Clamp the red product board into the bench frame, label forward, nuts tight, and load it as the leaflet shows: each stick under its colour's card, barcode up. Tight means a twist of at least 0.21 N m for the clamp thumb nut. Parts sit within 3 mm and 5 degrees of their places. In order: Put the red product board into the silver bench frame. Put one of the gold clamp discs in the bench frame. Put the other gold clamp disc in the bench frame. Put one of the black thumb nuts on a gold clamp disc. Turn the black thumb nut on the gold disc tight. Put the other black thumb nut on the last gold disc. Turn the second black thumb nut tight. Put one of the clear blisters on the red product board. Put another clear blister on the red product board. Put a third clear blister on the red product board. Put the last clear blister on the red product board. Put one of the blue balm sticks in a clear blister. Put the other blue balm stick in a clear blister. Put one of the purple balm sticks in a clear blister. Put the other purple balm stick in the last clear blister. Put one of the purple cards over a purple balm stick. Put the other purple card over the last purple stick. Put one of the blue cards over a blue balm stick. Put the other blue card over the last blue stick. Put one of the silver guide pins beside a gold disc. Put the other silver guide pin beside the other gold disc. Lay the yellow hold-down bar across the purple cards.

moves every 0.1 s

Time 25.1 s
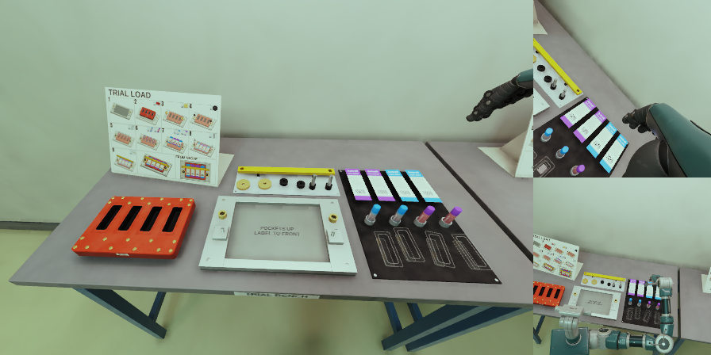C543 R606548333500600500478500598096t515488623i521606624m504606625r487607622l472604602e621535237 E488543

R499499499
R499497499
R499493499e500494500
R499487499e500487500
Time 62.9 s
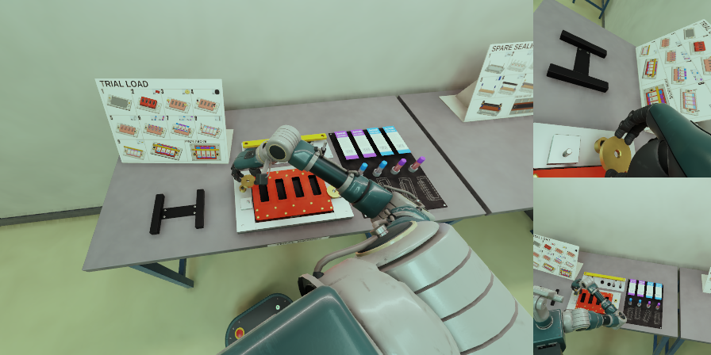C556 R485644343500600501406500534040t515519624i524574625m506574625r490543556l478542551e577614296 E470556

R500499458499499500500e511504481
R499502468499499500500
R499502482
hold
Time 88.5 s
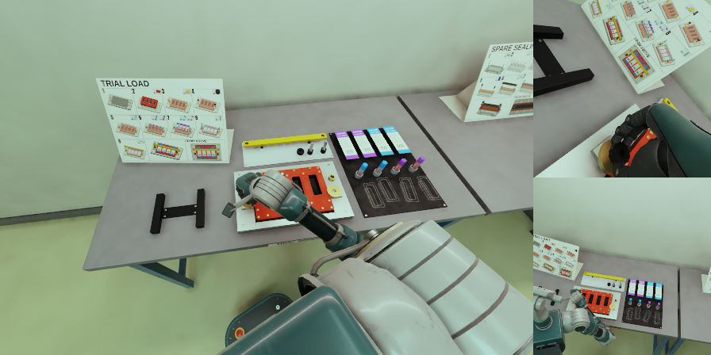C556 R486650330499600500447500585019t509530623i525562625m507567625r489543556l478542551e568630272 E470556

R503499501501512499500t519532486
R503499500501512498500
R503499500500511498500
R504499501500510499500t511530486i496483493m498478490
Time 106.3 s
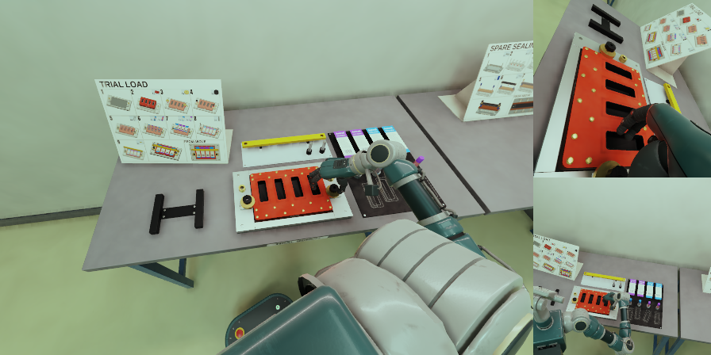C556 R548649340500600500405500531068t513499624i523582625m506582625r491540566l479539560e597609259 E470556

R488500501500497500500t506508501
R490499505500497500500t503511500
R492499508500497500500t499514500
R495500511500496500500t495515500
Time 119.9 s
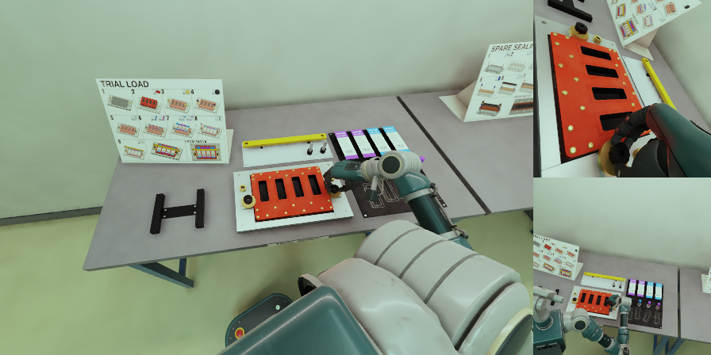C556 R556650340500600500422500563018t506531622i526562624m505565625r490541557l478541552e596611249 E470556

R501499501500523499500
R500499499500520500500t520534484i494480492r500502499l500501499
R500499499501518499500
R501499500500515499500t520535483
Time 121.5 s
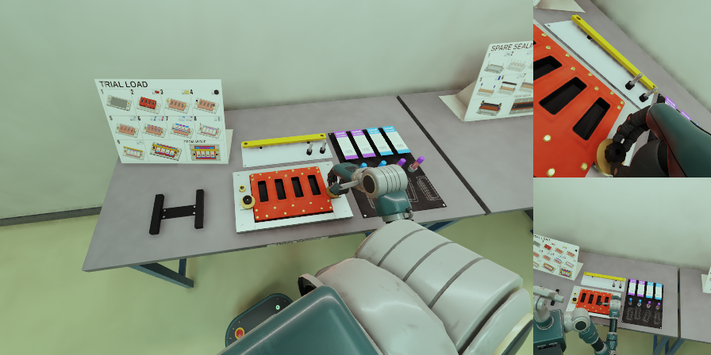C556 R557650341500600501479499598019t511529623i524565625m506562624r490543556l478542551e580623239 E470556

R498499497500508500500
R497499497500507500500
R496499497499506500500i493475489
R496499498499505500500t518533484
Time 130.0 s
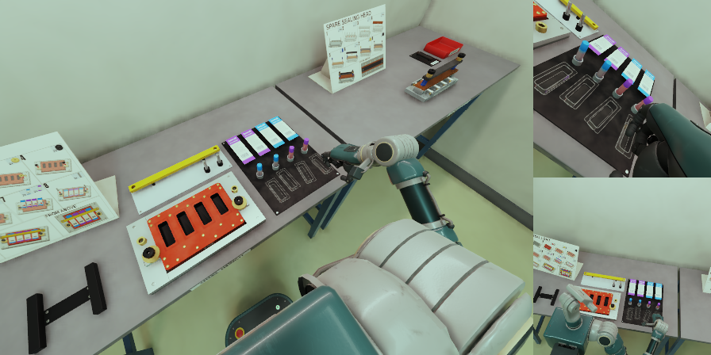C556 R555641351500600500436500577028t515516609i516575607m506544574r490540565l479539559e592615257 E470556

R498503510500482501500i500502501m500500501r500500501
R498503511501482500500l500500501
R497504510501482500500
R497504510500482500500
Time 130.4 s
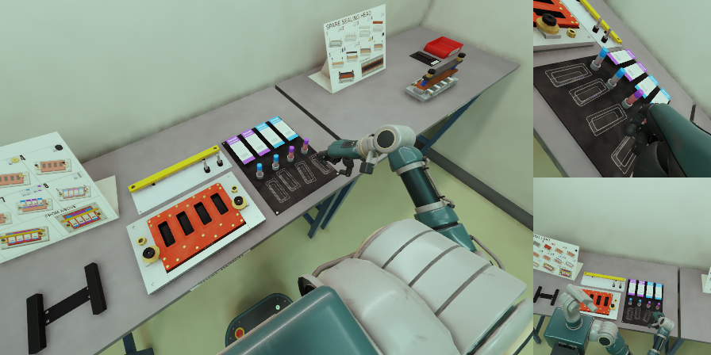C556 R555643356500600501417500556029t516517607i516577608m506543575r490540566l479539560e595611266 E470556

R498504510500482500500
R498503510500482500500
R498503510500482500500
R498503510500482500500
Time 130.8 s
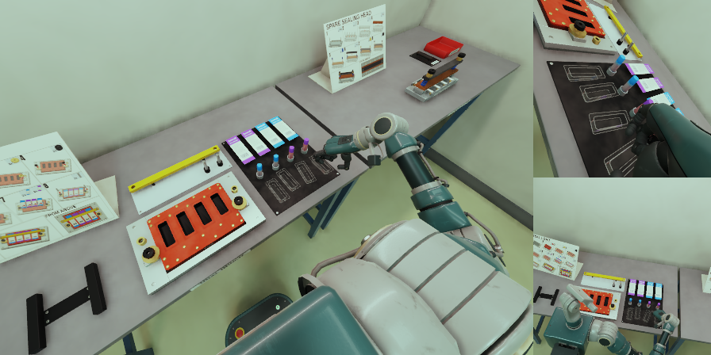C556 R554645360500600500405500532029t516516607i516577608m506543575r490540566l479539560e595607277 E470556

R498503510500482500500
R498503510500482500500
R498503510500482500500
R498503510500482500500
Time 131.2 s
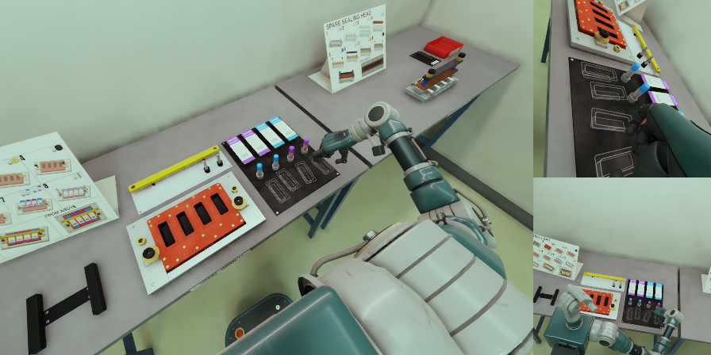C556 R553647365500600500400500504029t516516607i516577608m506543575r490540566l479539560e593603288 E470556

R498503510500482500500
R498503509501482500500
R498502509501482500500
R498502509500482500500
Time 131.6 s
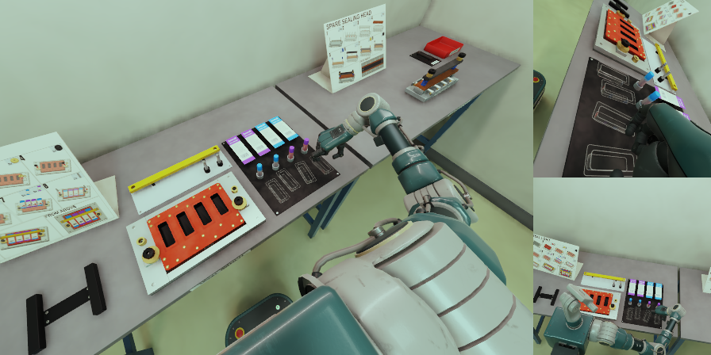C556 R553648370500600500403500477029t516516607i516577608m506543575r490540566l479539560e588601299 E470556

R498502509500482500500
R498502508500481499500
R498501507500482499500
R498500506500485500500
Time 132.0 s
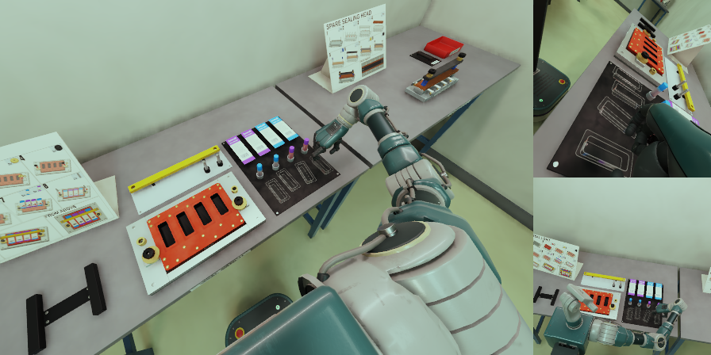C556 R552650374500600500413500451029t516516607i516577608m506543575r490540566l479539560e580598310 E470556

R499500504500489500500
hold
hold
R499499498501500500500
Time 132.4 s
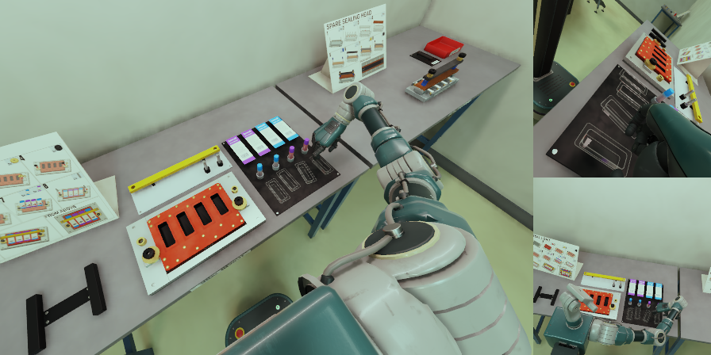C556 R552650376500600500418500442029t516516607i516577608m506543575r490540566l479539560e577597313 E470556

R499499498
hold
R499501497
R499507495
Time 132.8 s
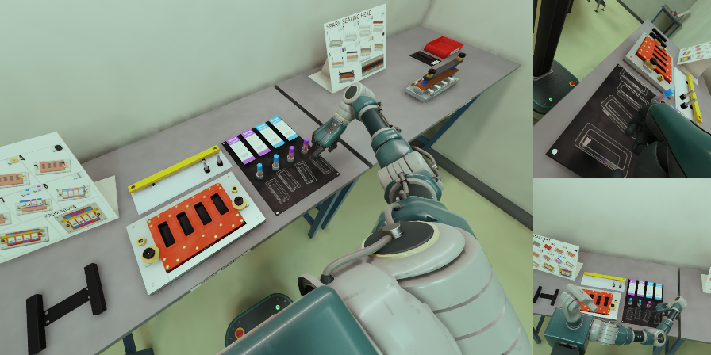C556 R552650376500600500418500442029t516516607i516577608m506543575r490540566l479539560e577597313 E470556

R499514492500499500500
R499517491
R499516492
R499513495
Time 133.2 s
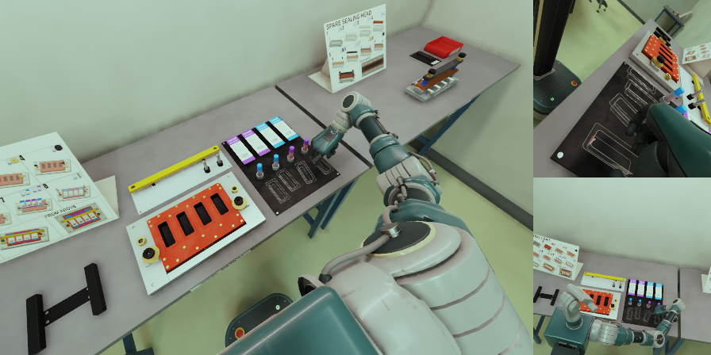C556 R552657373500600500419500442029t516516607i516577608m506543575r490540566l479539560e577600311 E470556

R499510497
hold
hold
R500499498i500499500
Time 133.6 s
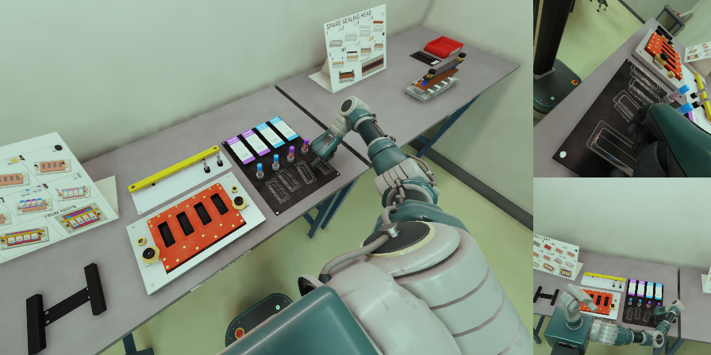C556 R552660373500600500419500442029t516516607i516577608m506543575r490540566l479539560e576600311 E470556

Rt501506500i501494500
Rt502511500i501489500
Rt500502499i500498499m500500499r500500499l500500499
Rt500497499i500500499r499500500l500500499
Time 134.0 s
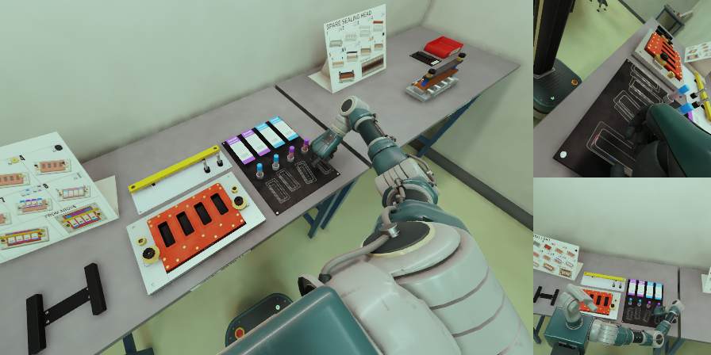C556 R552660373500600500419500442021t517521607i517572608m506544574r490540566l479539559e576600311 E470556

Rt499499499i500498499r500500499
Rt500502499i501495499m500500497r500500497l500500497
R499499498l501500497
Rt501500500i500499500m500500501r500500501l500500501
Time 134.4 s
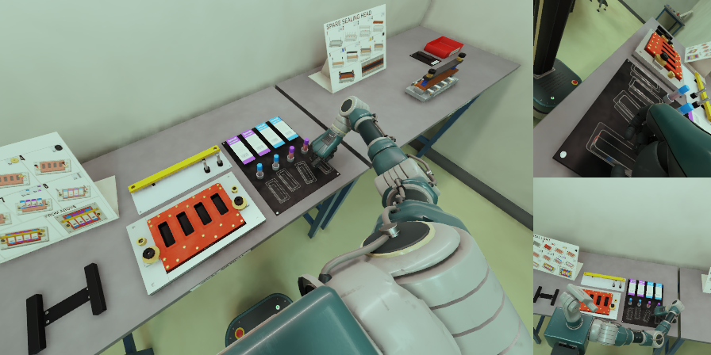C556 R552660373500600500419500442021t516521606i517570607m506544571r490540563l479539557e576600311 E470556

Rt500502500i500498500m501500500r500501500l500500501
Rm500500497r500501498l500501498
Rt500504500i500496500m500500497r500500497
Rt500503499m500500497r500500497
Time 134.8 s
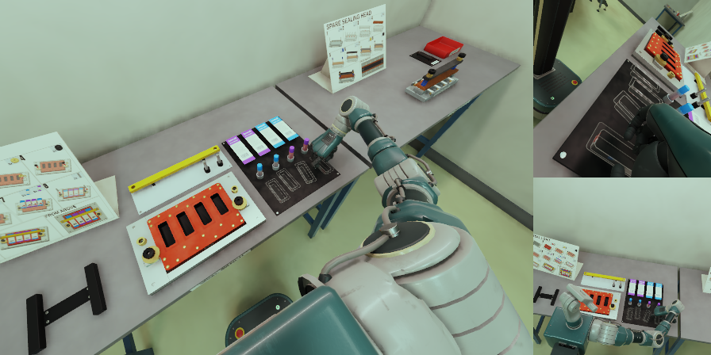C556 R552660373500600500419500442020t516522607i517569607m506544570r490541562l479540555e576600311 E470556

Rm500500497r500500497l500501498
hold
Rm500500497r500501498l500501498
hold
R500500498
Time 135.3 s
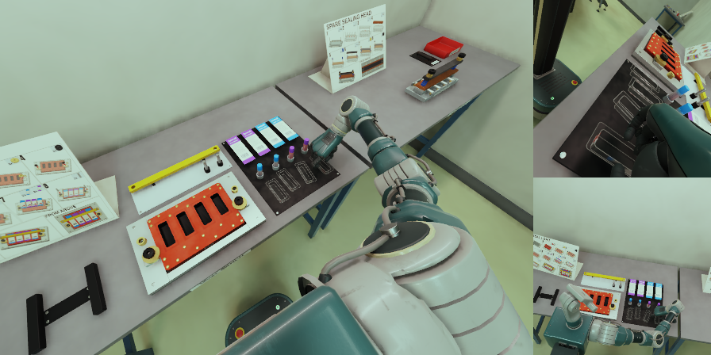C556 R552660373500600500419500442019t517522607i517570607m506544566r490541559l478541553e576600311 E470556

R500498498m500501499r499501498l500500499
R500497498
R499494498
R499490498
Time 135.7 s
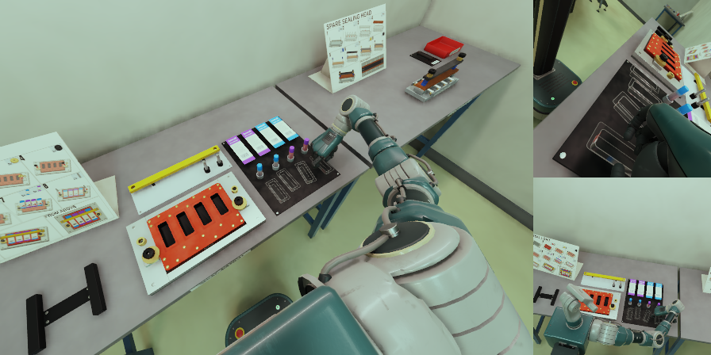C556 R552659372500600500419500442019t517523606i517570608m506545565r490542557l478541552e577600310 E470556

R495484497
R489477494
R478476487
R465479481e508500493
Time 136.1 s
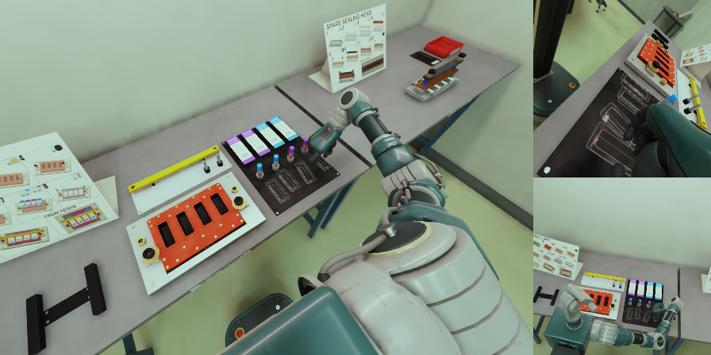C556 R547650370500600500419500442019t517523606i517570608m506545565r490542557l478541552e580600308 E470556

R455483477e507500494
R453486475e501504496
R452489475499501501500
R452491476
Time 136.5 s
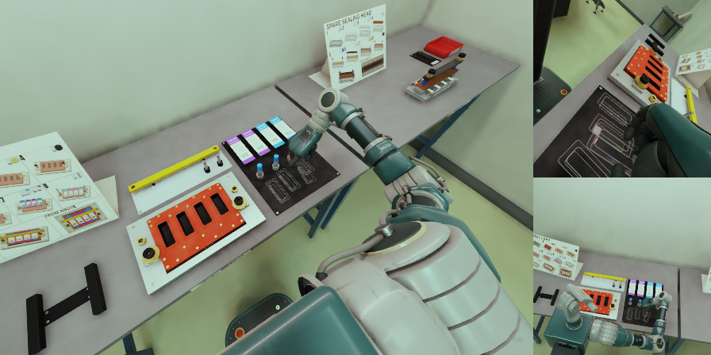C556 R527644360501600500419501442019t517523606i517570608m506545565r490542557l478541552e581602306 E470556

R452493475
R452493475
R451493475
R451494475
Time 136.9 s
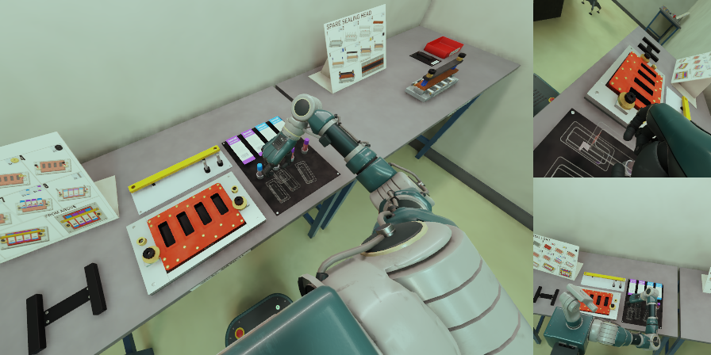C556 R506641350500600500418500442019t517523606i517570608m506545565r490542557l478541552e574607306 E470556

R452495475
R452497475
R452498475500500501500
R452500475
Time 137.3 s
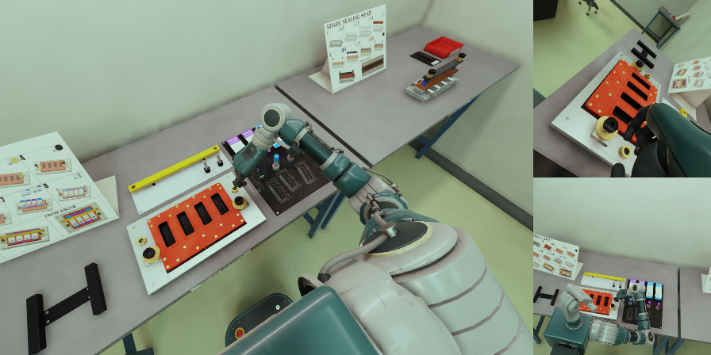C556 R485640339500600500418500442019t517523606i517570608m506545565r490542557l478541552e563613307 E470556

R453504475499501501500
R454508475
R463515479500500501500
R476522486
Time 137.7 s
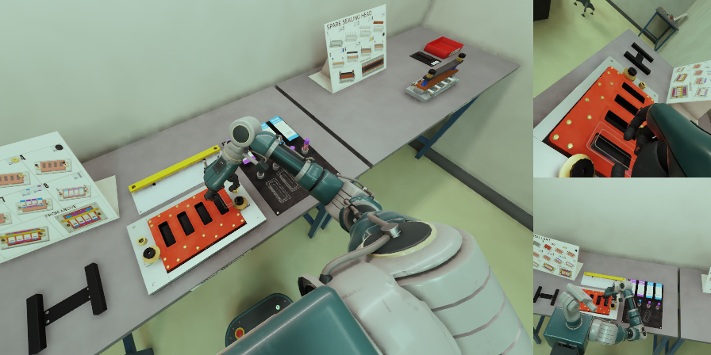C556 R466644330499600499418499443019t517523606i517570608m506545565r490542557l478541552e551618307 E470556

R488519493
R496508497
hold
hold
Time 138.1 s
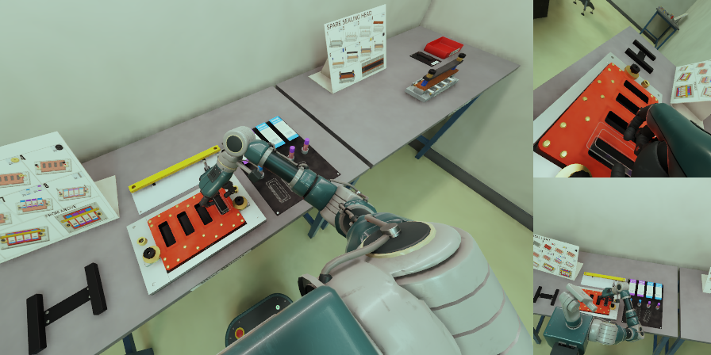C556 R463649328499600499418498443019t517523606i517570608m506545565r490542557l478541552e549620305 E470556

hold
hold
R500500498
hold
R500499498
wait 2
R499501499
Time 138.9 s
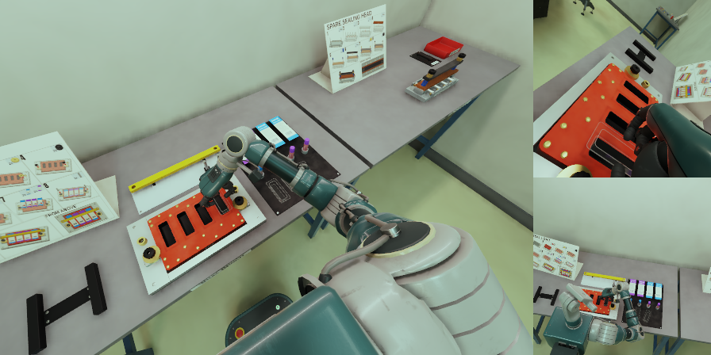C556 R463649328499600499418498443019t517523606i517570608m506545565r490542557l478541552e549620305 E470556

R497505502500499501500
R495510504499499502500
R496512503499499501500
R498512500
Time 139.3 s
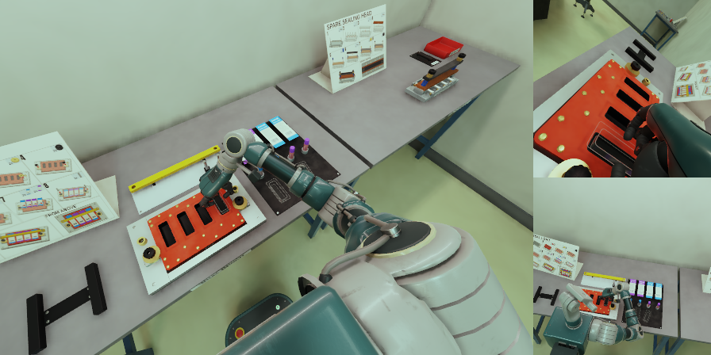C556 R462653330497600497419496442019t517523605i517571608m506545565r490542557l478541552e547620305 E470556

R499513498
R499516498i501495498
R499508498t500499500i501498498m500499502r500500502l501500501
R500502498t500496501i500503499m500500506r500499504l500500503
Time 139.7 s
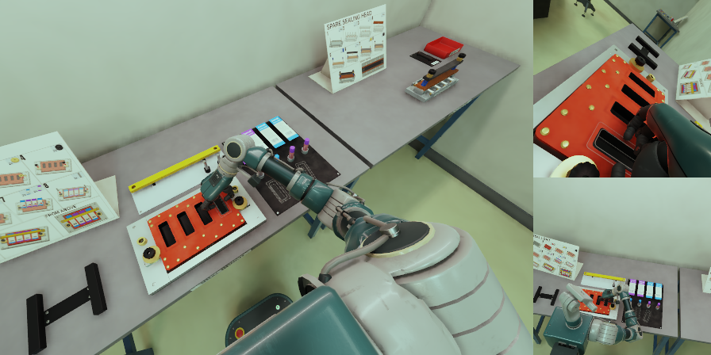C556 R461657330497600497419496442020t516523606i517570608m506544566r490542558l478541553e547621304 E470556

Rt498494501i499506500m500499508r500498507l500499504
Ri499507500m500500507l500499503
Rt498495501r500499505
Rt499495501r500500502l500500502
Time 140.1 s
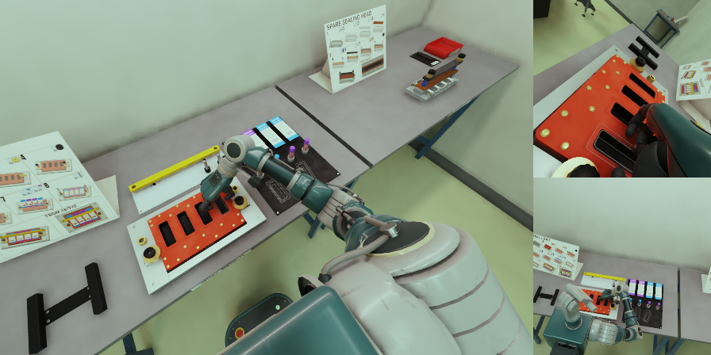C556 R461657330497600498419496442027t515519607i516577607m506544574r490540565l478540556e547621304 E470556

Rt499495500r500500502
Rt501495500
Rt502496500l501500501
Rt502496500
hold
Rl500499501
R501501499
R501497499
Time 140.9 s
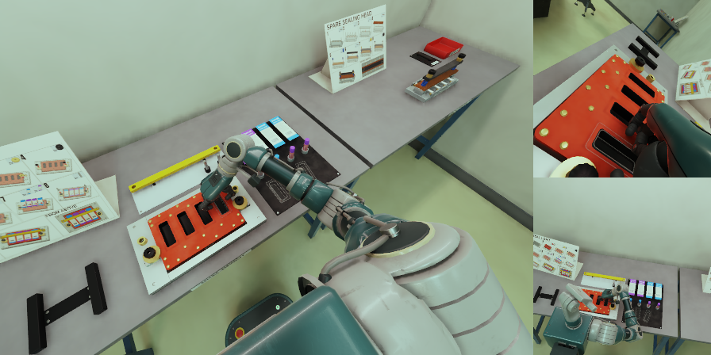C556 R461657330497600498419497441029t516517607i516577607m506544574r490540567l478539559e547621304 E470556

R502491500t502496500
R510480504500501500500t501499499
R520474509500502500500t500501499
R534479514500503500500t499502499e523492502
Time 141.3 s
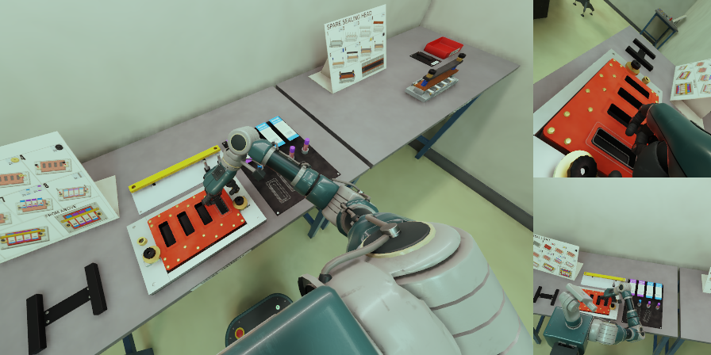C556 R466650332497600498418497443031t517515607i516577607m506544574r490540567l478539559e551619306 E470556

R544488519500504499500
R547495522500504499500
R547498522500503499500
R548500521501503499500
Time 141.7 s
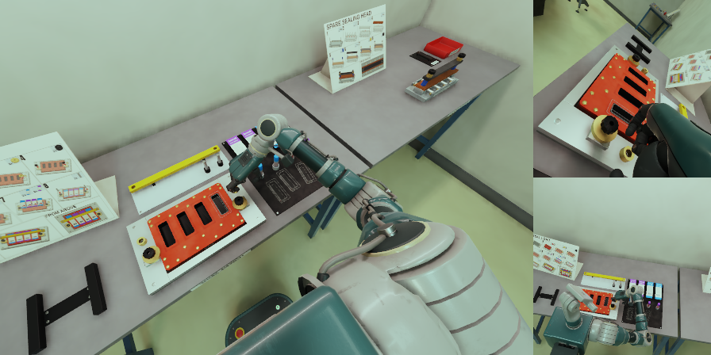C556 R486647341498600498415497447029t516516607i516577607m506544574r490540567l478539559e564614305 E470556

R548501521501504499500
R548502522500504499500
R548503522500503499500
R548503522501503499500
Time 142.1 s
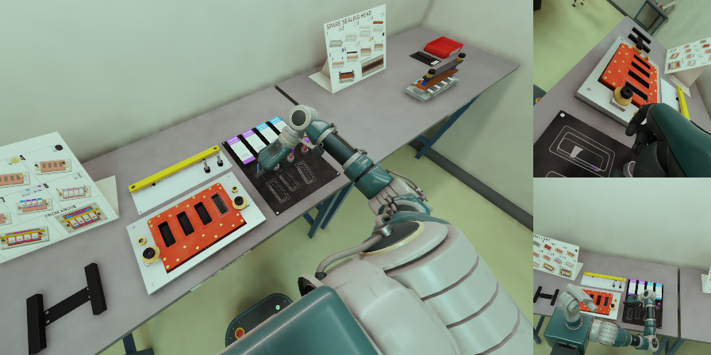C556 R507648351499600499412498452029t516516607i516577607m506544574r490540567l478539559e576608303 E470556

R547503521501504499500
R547503521501504499500
R547504520500504499500
R540502518500503499500
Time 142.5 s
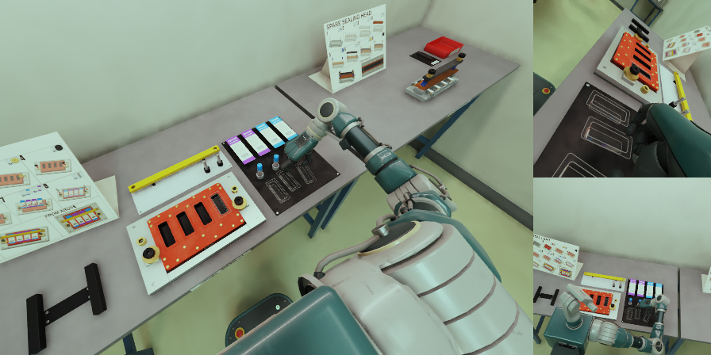C556 R528649361499600499410499457029t516516607i516577607m506544574r490540567l478539559e583603302 E470556

R531501514501502499500
R516500507
hold
hold
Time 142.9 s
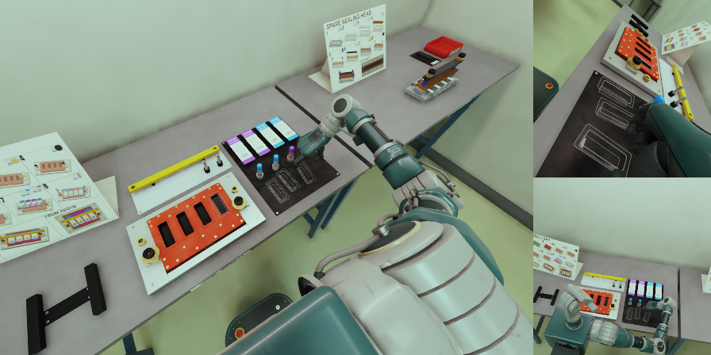C556 R536650365500600500409500459029t516516607i516577607m506544574r490540567l478539559e585601303 E470556

hold
hold
R499508498
R497515497
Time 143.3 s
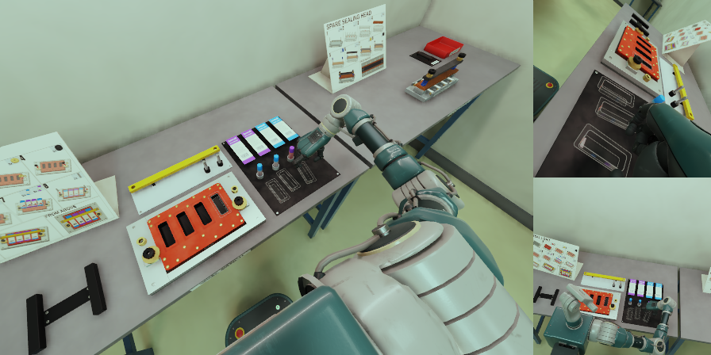C556 R536651366500600500409500459029t516516607i516577607m506544574r490540567l478539559e584601303 E470556

R496518496
R497516496
R498514497
R499511498
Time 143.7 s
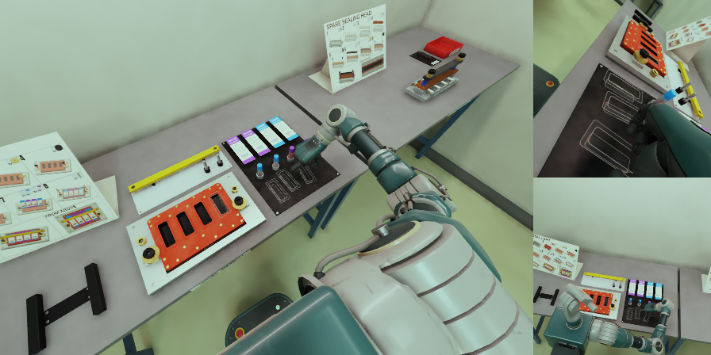C556 R535659365500600500409500459029t516516607i516577607m506544574r490540567l478539559e582604302 E470556

hold
hold
Rt500502500i500497500
Rt501508499i501492500
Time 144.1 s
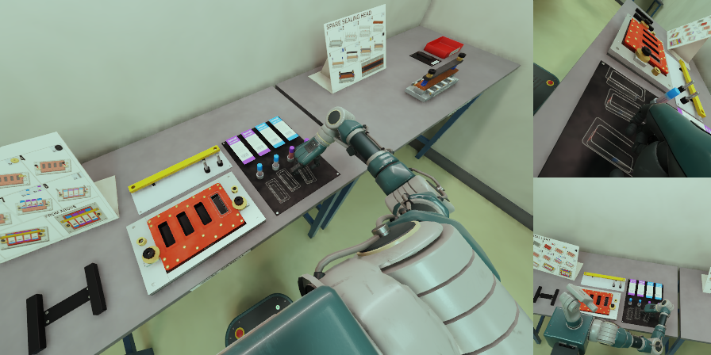C556 R535660365500600500409500459029t516517607i516577607m506544574r490540567l478539559e582604302 E470556

Rt500506500i500499500l501500500
Rt500503499i500498499m500500498r500500498l501500499
Rt500497500i500499500m500499500r500500499l501500500
Rt500499500i501495500m500500499r500501498l500500499
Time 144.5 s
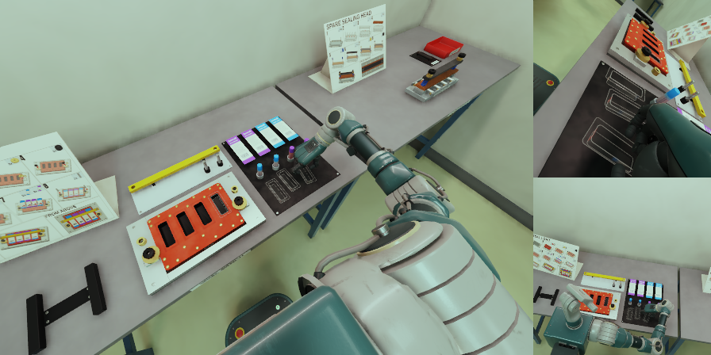C556 R535660365500600500409500459022t516521606i517573607m506544573r490540566l479539559e582604302 E470556

Rt500501500i501496500m500500497r500500497l500500497
Ri500496499m500500497
R500500499t500504499i500496499m500500497r500500497
Ri500496499m500500497r500500497l501501498
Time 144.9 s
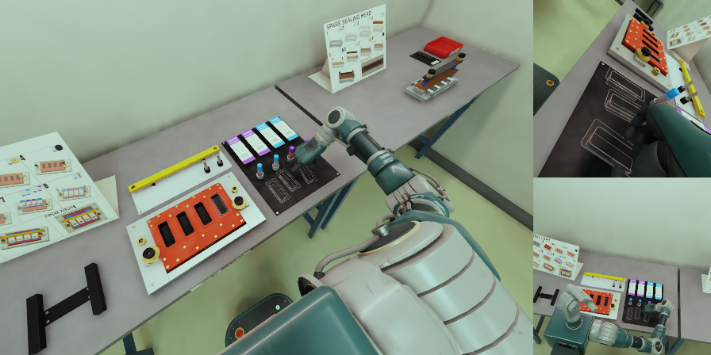C556 R535660365500600500409500459021t516521606i517570607m506544570r490540562l478539556e582604302 E470556

Rm500500497l501501498
Rm500500497r500501497l501501498
R499500498m500500497l500501498
R499499498
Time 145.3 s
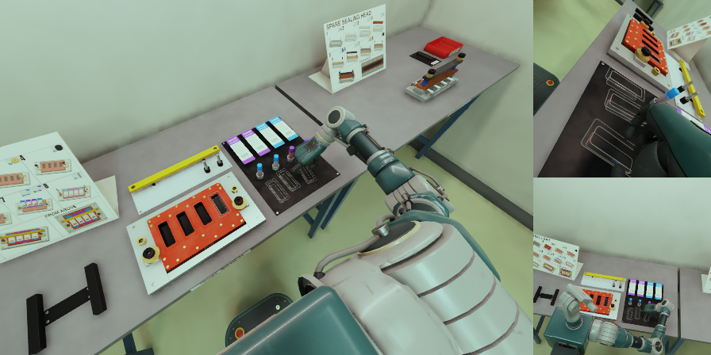C556 R535660365500600500409500459020t516522606i517570607m506544566r490541559l479541553e582604302 E470556

R499498499
R500496499m500501499r500501499
R500492498
R499488498
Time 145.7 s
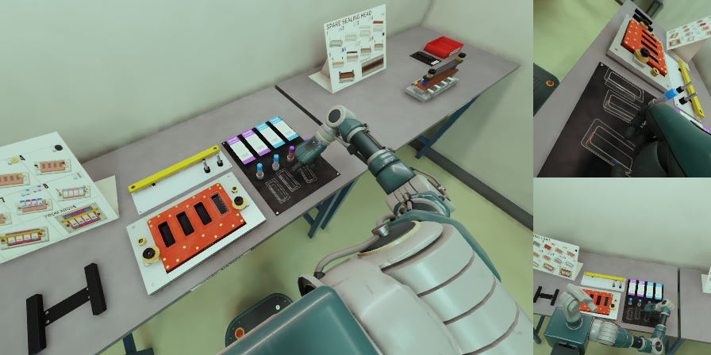C556 R535658365500600500409500459020t516522606i517571607m506544565r490542558l479541553e582604302 E470556

R497480497
R492472495500499500500
R479470489500498500500
R466472482500498500500
